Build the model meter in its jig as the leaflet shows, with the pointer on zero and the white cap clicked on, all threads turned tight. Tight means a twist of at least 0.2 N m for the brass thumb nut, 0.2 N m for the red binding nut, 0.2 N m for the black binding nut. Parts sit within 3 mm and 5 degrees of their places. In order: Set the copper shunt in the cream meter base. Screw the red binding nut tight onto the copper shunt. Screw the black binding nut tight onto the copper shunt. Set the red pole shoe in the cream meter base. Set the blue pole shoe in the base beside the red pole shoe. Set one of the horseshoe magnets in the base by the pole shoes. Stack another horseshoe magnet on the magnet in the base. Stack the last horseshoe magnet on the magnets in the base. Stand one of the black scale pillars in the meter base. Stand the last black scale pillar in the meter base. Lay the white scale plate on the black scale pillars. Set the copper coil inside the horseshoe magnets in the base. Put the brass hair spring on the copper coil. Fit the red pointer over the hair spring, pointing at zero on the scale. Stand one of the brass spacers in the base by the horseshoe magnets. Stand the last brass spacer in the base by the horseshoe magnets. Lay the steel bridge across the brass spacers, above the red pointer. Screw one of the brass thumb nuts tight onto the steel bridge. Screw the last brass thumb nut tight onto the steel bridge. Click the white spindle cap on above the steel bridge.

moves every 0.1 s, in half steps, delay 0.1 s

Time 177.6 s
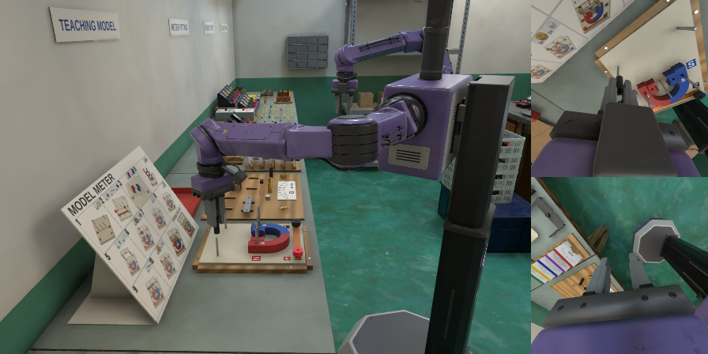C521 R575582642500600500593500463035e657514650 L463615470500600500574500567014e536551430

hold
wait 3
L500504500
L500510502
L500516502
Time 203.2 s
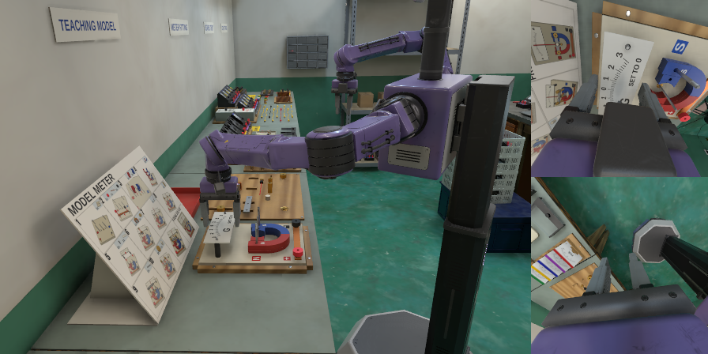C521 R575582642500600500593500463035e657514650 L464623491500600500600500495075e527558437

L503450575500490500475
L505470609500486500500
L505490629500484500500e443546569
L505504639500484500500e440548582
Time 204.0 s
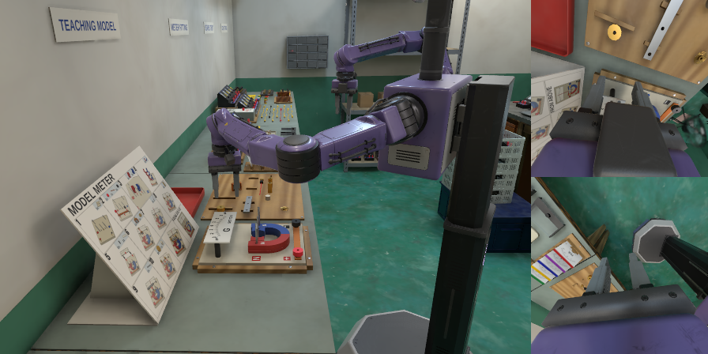C521 R575582642500600500593500463035e657514650 L466619530500600500599500511050e511569460

L507510641500484500500e464524616
L505510641500484502500
L507510641500484502500
L507510641502484502500e487508628
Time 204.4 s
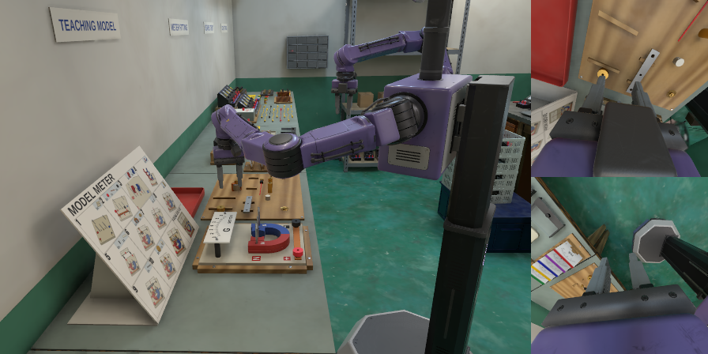C521 R575582642500600500593500463035e657514650 L466621554501600499598500521050e505572481

L507510639502484502500e497506629
L507510637502484502500e506502633
L505510631500486502500e516496633
L505518605500488502500
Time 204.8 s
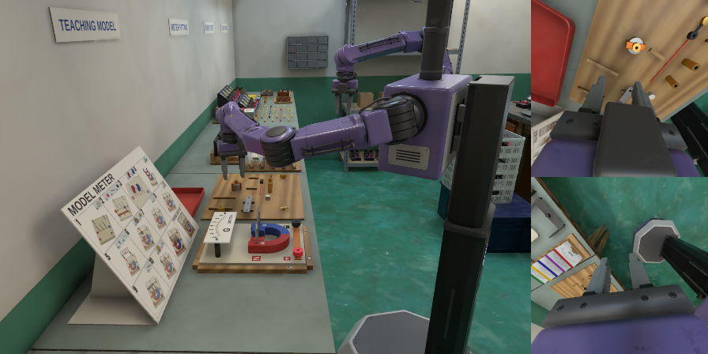C521 R575582642500600500593500463035e657514650 L467622578500600500596500530050e506572503

L503524575
L499520539502496502500
hold
hold
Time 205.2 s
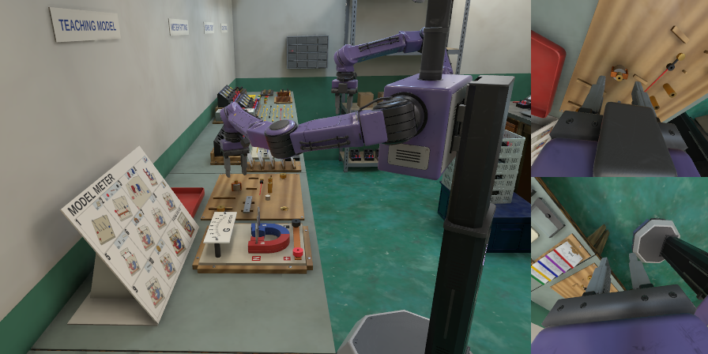C521 R575582642500600500593500463035e657514650 L468625587500600500594500533050e508572514

L500502500
hold
hold
hold
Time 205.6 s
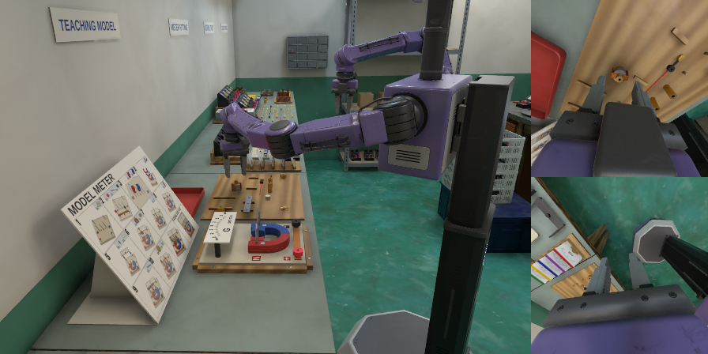C521 R575582642500600500593500463035e657514650 L468626588500600500594500533050e508572514

hold
L500514500
L500530502500504500500
L500544502
L500546502
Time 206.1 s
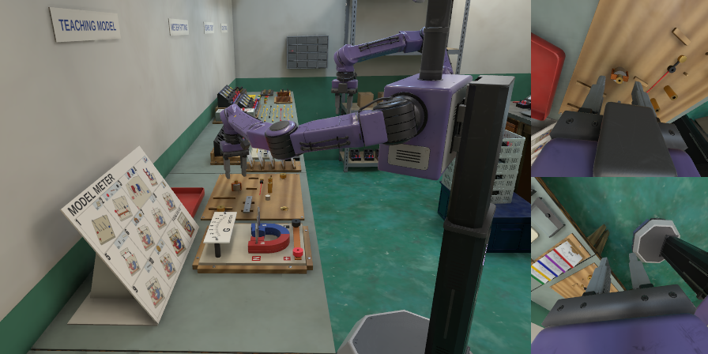C521 R575582642500600500593500463035e657514650 L468628588500600500595500532050e509573514

L500536500
L500522500
hold
hold
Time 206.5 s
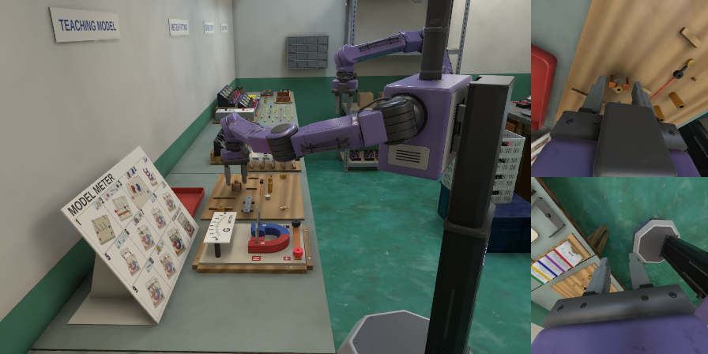C521 R575582642500600500593500463035e657514650 L468634588500600500595500531050e509575515

hold
L500500500500500500460
L500500500500500500460
L500500500500500500464
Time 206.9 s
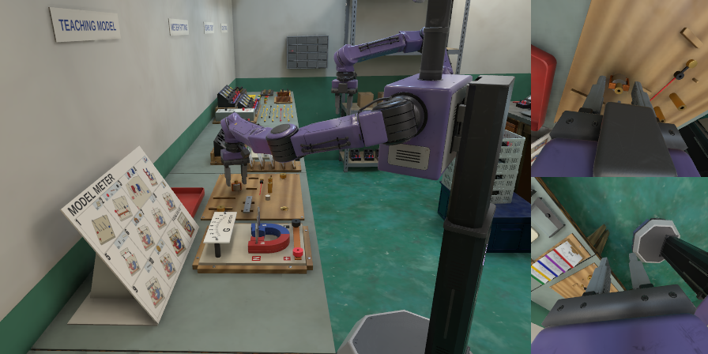C521 R575582642500600500593500463035e657514650 L468634588500600500595500531036e509575515

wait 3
L500480498e498500500
L501458492
L506436468
L513426437500498500500
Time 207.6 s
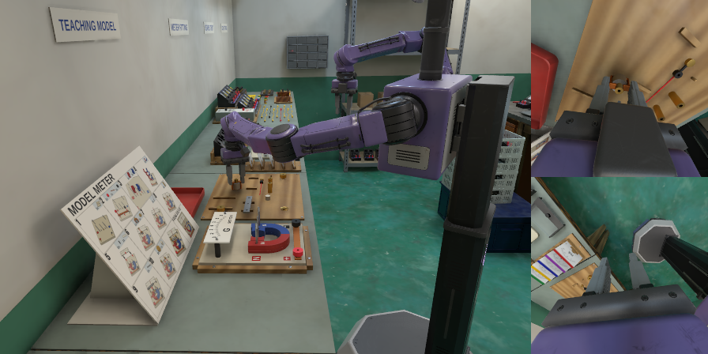C521 R575582642500600500593500463035e657514650 L468631587500600500595500531036e508574512

L521436403e473486385
L525450380500498498500e480490367
L527464369e491492361
L528468365498496498500e501486362
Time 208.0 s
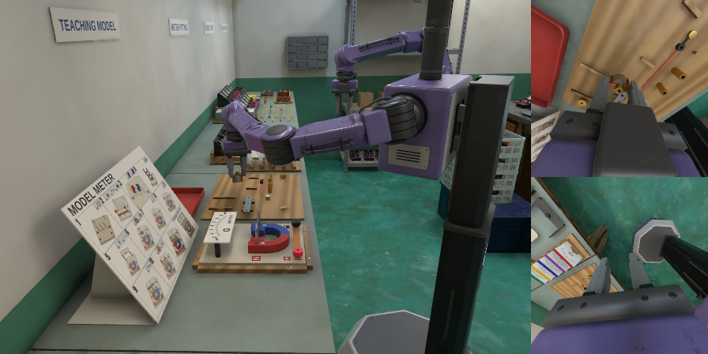C521 R575582642500600500593500463035e657514650 L471620572499600501595501532036e505572491

L531468366e512480364
L530470364e521474368
L529468367500498498500e531470370
L528470365499498496500e541470377
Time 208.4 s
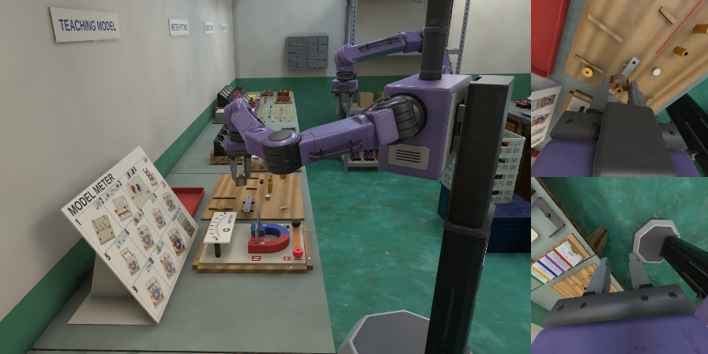C521 R575582642500600500593500463035e657514650 L476615549499600500594501534036e508568469

L528470365500496498500
L528470365
L529470367
L531472366498498498500
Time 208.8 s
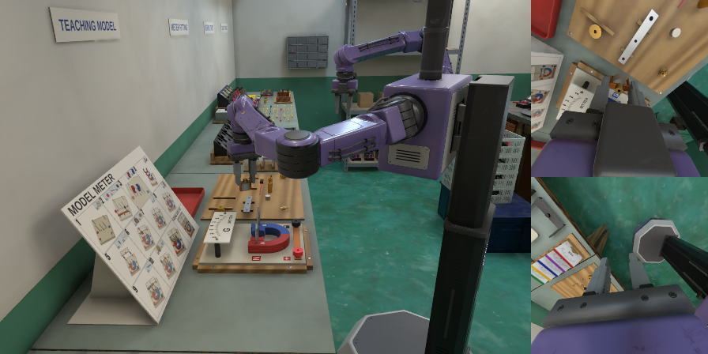C521 R575582642500600500593500463035e657514650 L480610527499600501594501535036e517562448

L530478364
L530484364500496498500
L528490365500496498500
L527496371
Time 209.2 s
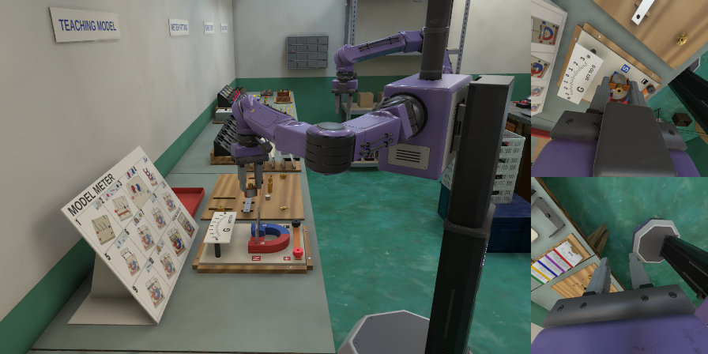C521 R575582642500600500593500463035e657514650 L485607504499600500593501536036e534553432

L522512398
L514524432
L506524466
hold
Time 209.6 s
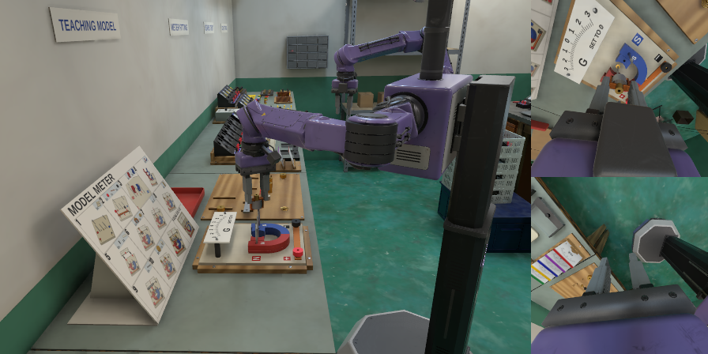C521 R575582642500600500593500463035e657514650 L489609488500600500593500537036e545549426

hold
hold
hold
hold
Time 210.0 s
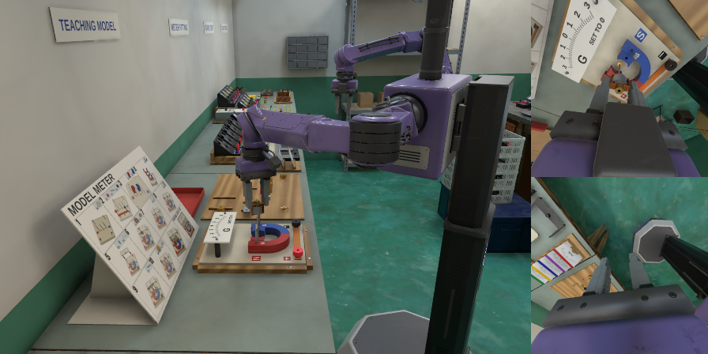C521 R575582642500600500593500463035e657514650 L489610487500600500593500537036e545549426

hold
L500504500
L502510500500498500500
L502514498
L502514500
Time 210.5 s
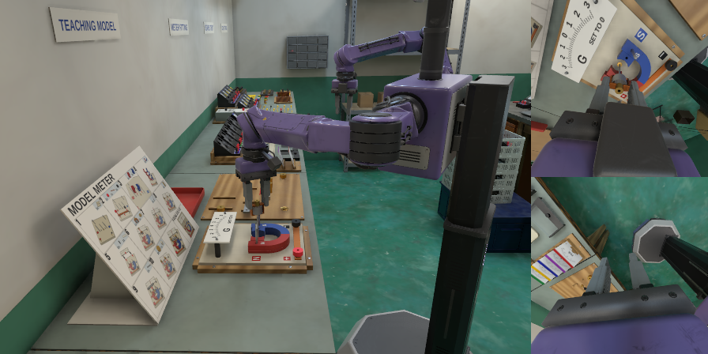C521 R575582642500600500593500463035e657514650 L489611487500600500593500538036e546549426

L500510500
hold
hold
hold
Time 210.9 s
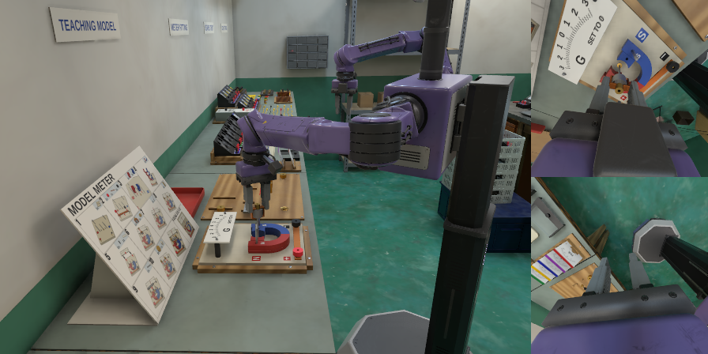C521 R575582642500600500593500463035e657514650 L489613487500600500592500538036e545549426

L500518500
L500538500
L500562500
L500572500
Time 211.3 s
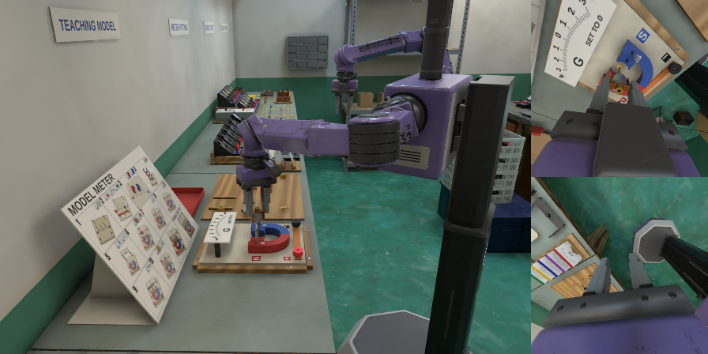C521 R575582642500600500593500463035e657514650 L489618487500600500592500538036e545550426

L500570500
L502560500
L502542500
L502526500
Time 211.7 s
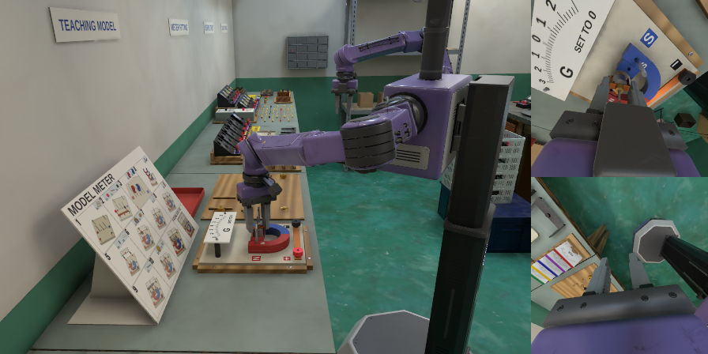C521 R575582642500600500593500463035e657514650 L489629487500600500592500538036e543551427

L500512500
hold
hold
L500500500500458500500e498492502
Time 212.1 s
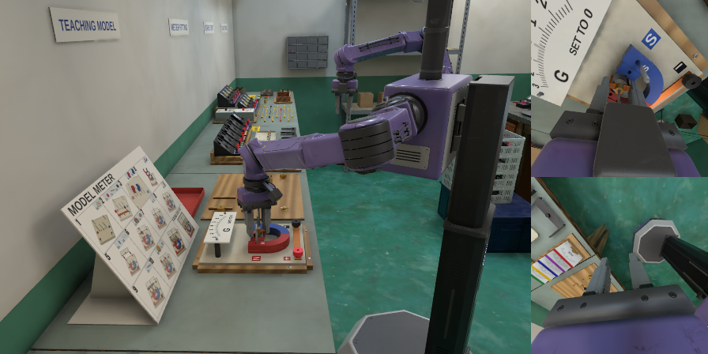C521 R575582642500600500593500463035e657514650 L489631487500600500592500538036e542551427

L500500500500416500500
L500500500500384500500
L500500500500374500500
L500500500500372500500
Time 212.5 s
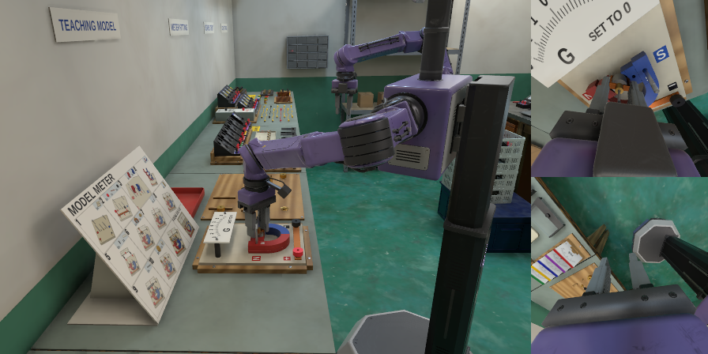C521 R575582642500600500593500463035e658514650 L489631487500600500559500581036e542550427

L500498500500378500500
L500498500500412500500
hold
L502500500500484500500
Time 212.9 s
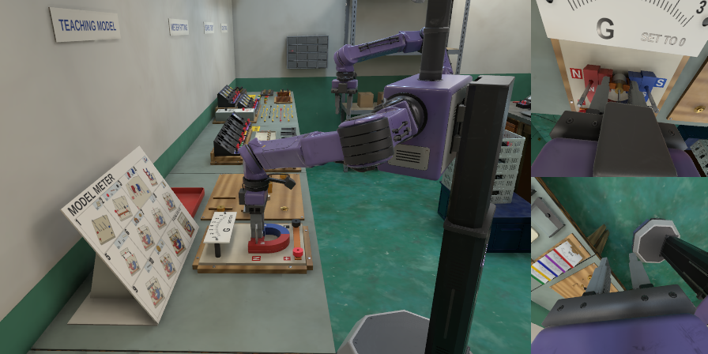C521 R575582642500600500593500463035e658514650 L489630487500600500506500600036e542550427

hold
hold
hold
L500500500500500500510
hold
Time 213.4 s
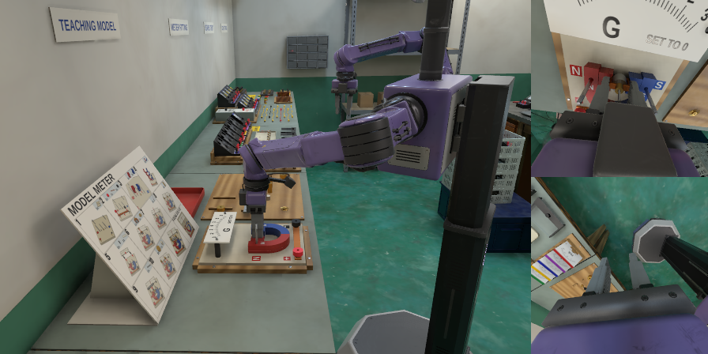C521 R575582642500600500593500463035e658514650 L489631487500600500505500600041e542550427

hold
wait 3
L500478500
L500452500
L501414504
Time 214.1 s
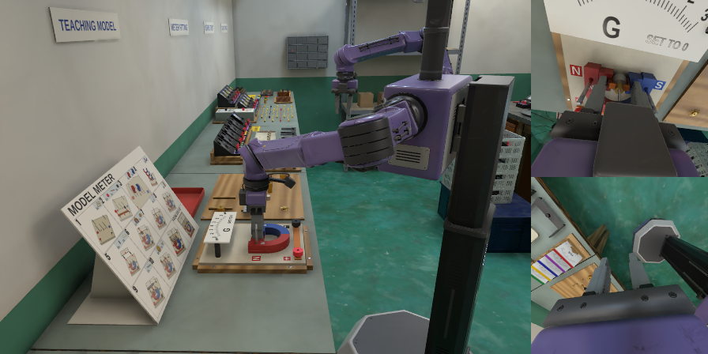C521 R575582642500600500593500463035e658514650 L489629487500600500505500600046e543550427

L506392513e513484496
L519406547e492492503
L533438583500502498496
L543480616
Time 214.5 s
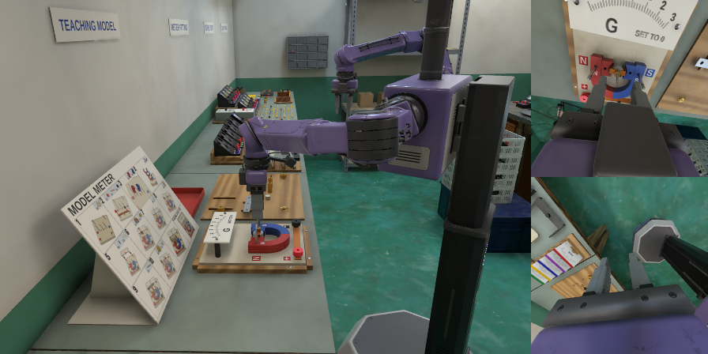C521 R575582642500600500593500463035e657514650 L491613491499600500505500600046e542548427

L548510628500504498500
L548532630
L549546627
L549554623500502500500
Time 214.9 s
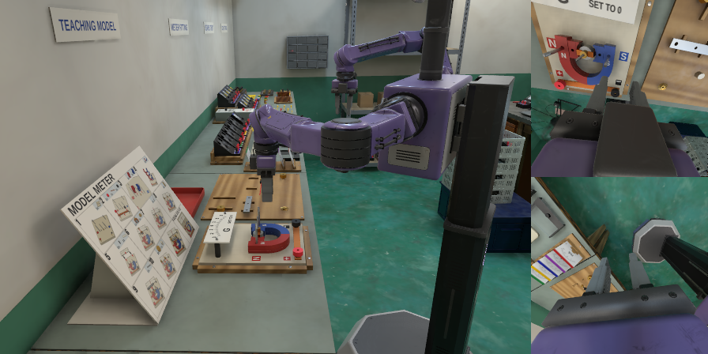C521 R575582642500600500593500463035e657514650 L498615512500600500506500600042e528557436

L546560622
L544562620e432572596
L543562614502502502500
L535558591
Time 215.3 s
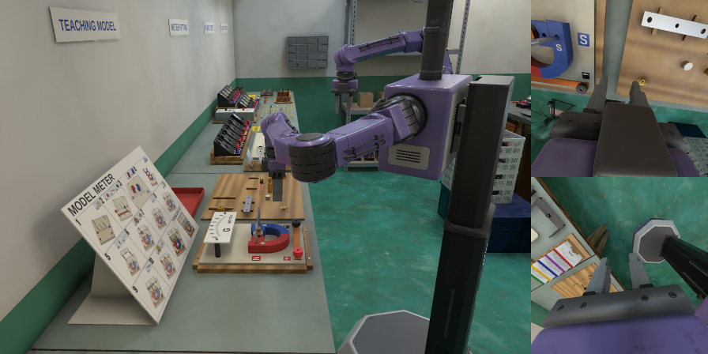C521 R575582642500600500593500463035e657514650 L506625533500600499507501600042e516568452

L526552562502502502500
L514534532
hold
L500504502
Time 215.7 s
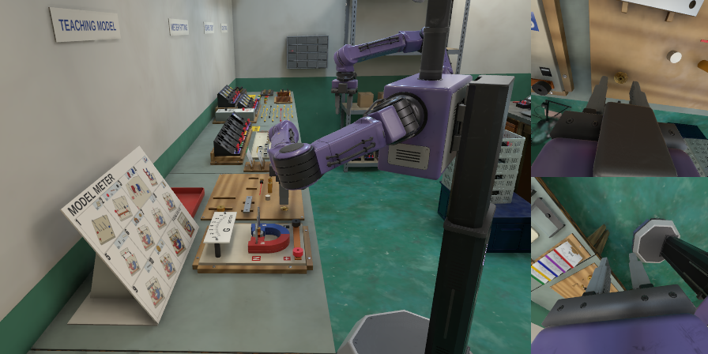C521 R575582642500600500593500463035e657514650 L510633543500600500508500600042e513574460

hold
hold
L500500500
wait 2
L500512500500508500500
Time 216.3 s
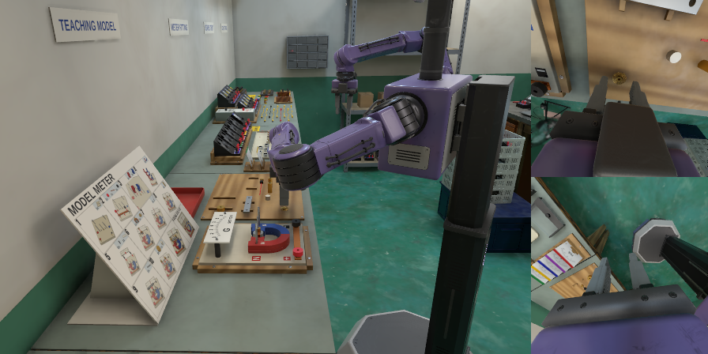C521 R575582642500600500593500463035e657514650 L510633543500600500508500600042e513574459

L500524500500514500500
L500534498
L500534498
L500526498500502500500
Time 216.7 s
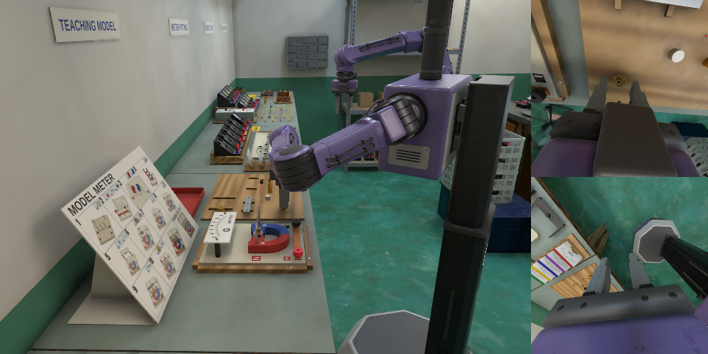C521 R575582642500600500593500463035e657514650 L510637543500600500514500599042e513575460

L500516500
L500508500
hold
L500502500
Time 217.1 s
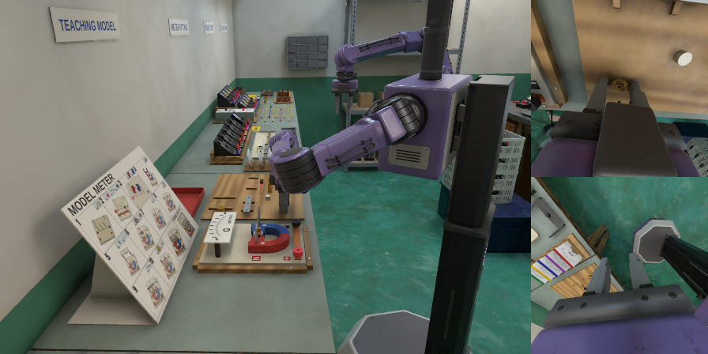C521 R575582642500600500593500463035e657514650 L510640543500600500515500599042e513576460

Le502508500
L500500500500500500481
hold
hold
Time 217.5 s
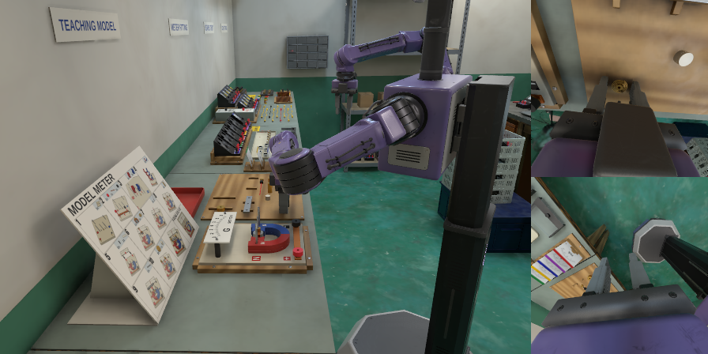C521 R575582642500600500593500463035e658514650 L510640543500600500515500599026e513577460

hold
hold
L500500500500500500495
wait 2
L500482500
L499460496500502500500
L492434479500512500500
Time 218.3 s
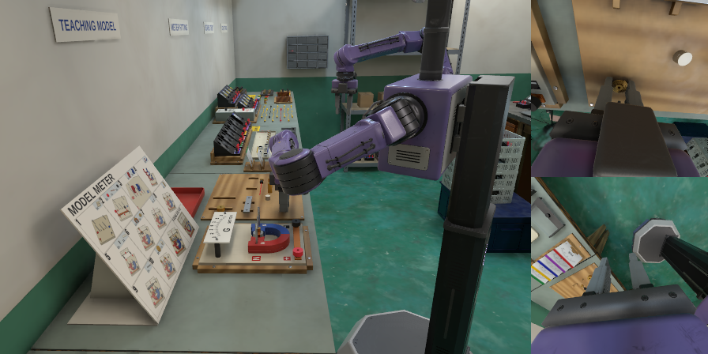C521 R575582642500600500593500463035e658514650 L510637543500600500515500599026e513576459

L484422454500526500500
L473422428500542500500
L465430407500552500500
L460440393498560500500
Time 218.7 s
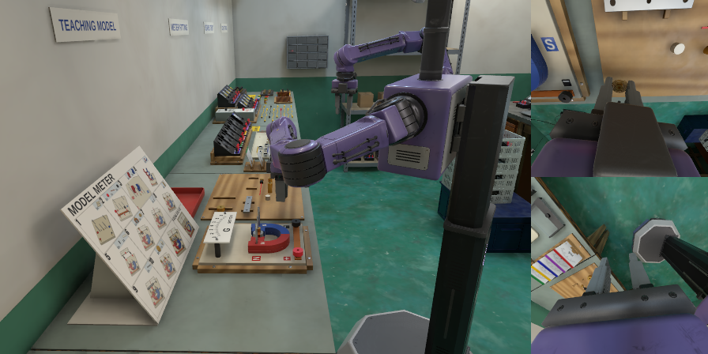C521 R575582642500600500593500463035e657514650 L506625533500600501534499594026e517567450

L460444389498562498500
L459448387498564498500
L457452386498564498500
L456462382500566500500e582442436
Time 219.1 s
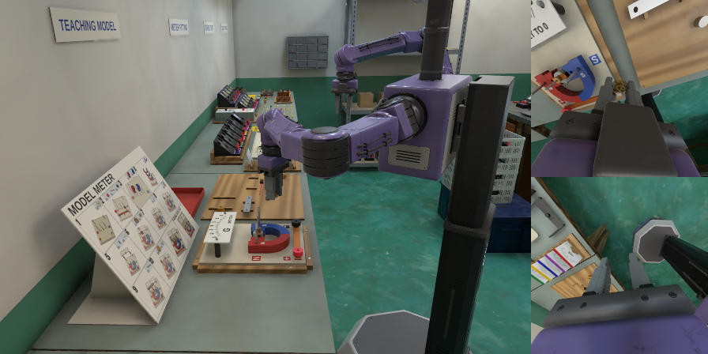C521 R575582642500600500593500463035e658514650 L499616514500600500566500575026e529557436

L454472380500566500500e579446445
L456484382500568500500e575450456
L457494388498564500500
L468512414498550502500
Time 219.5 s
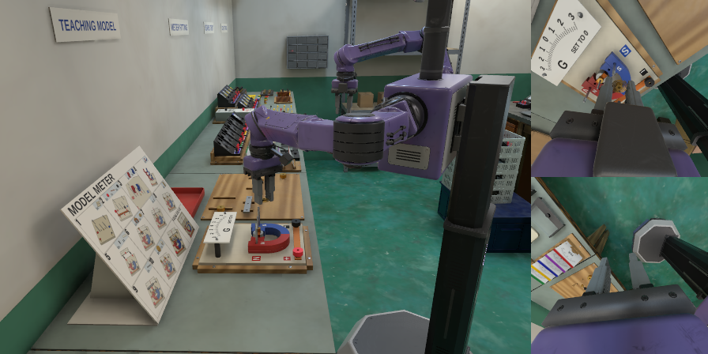C521 R575582642500600500593500463035e657514650 L492612495501600501589499545026e542548428

L477524443498534502500
L489524472
hold
L500504498500502500500
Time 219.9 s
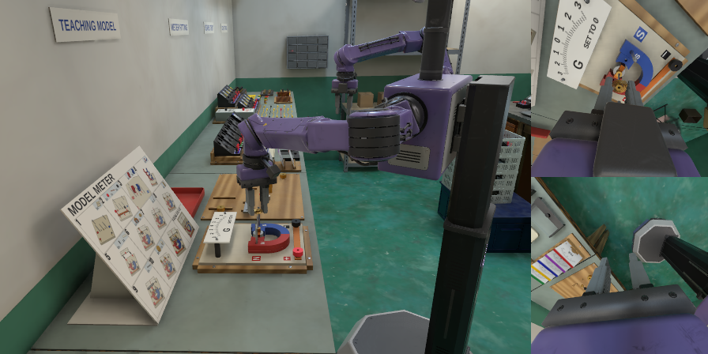C521 R575582642500600500593500463035e658514650 L489616487500600500595500531026e545547426

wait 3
L500500500
hold
hold
L500504500
L500510500
L500516500
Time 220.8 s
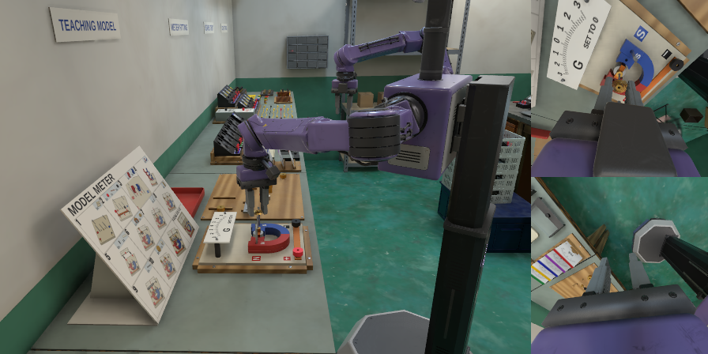C521 R575582642500600500593500463035e657514650 L489616487500600500595500531026e545547426

L500516500
L500512500
hold
hold
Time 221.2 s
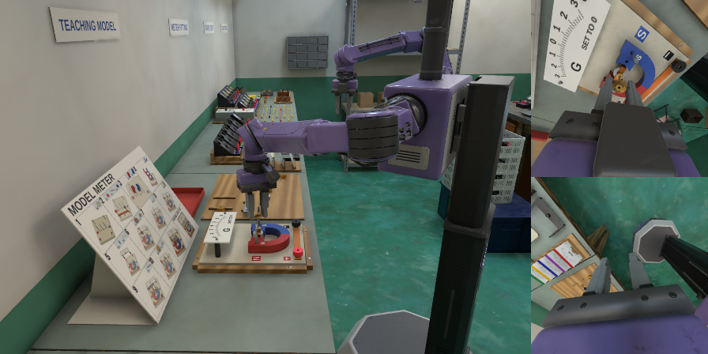C521 R575582642500600500593500463035e657514650 L489618487500600500595500531026e545548426

hold
L500512500
L500526500
L500536500
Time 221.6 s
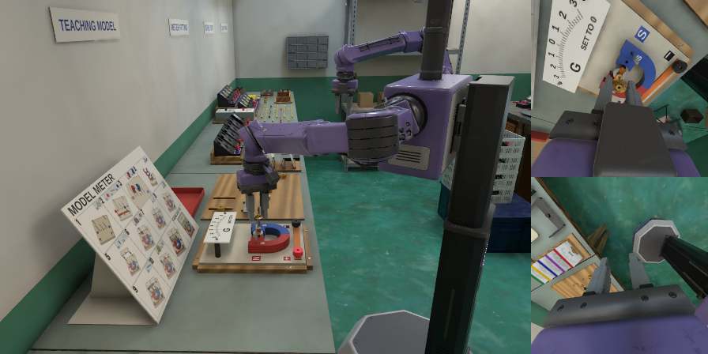C521 R575582642500600500593500463035e657514650 L489620487500600500595500531026e544548426

L500538500
L500530500
L500522500
L500512500
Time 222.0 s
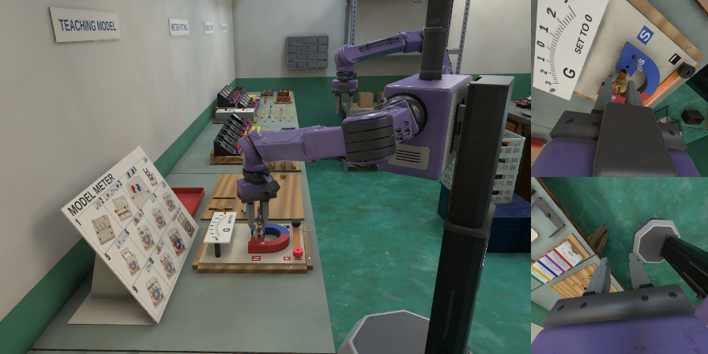C521 R575582642500600500593500463035e657514650 L489626487500600500595500531026e543549427

hold
hold
hold
L500502500500500500510
hold
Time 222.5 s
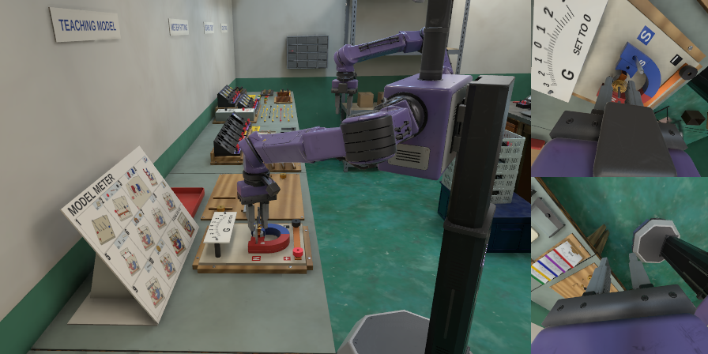C521 R575582642500600500593500463035e657514650 L489626487500600500595500531036e543549427

hold
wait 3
L500476500
L500452502
L501420516
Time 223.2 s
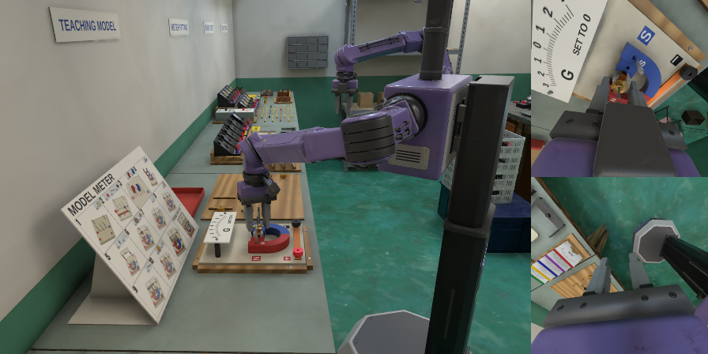C521 R575582642500600500593500463035e657514650 L489625487500600500595500531036e544548427

L502406536500502500500
L501428575500506500500
L502464609500512498494
L502498636500514498500
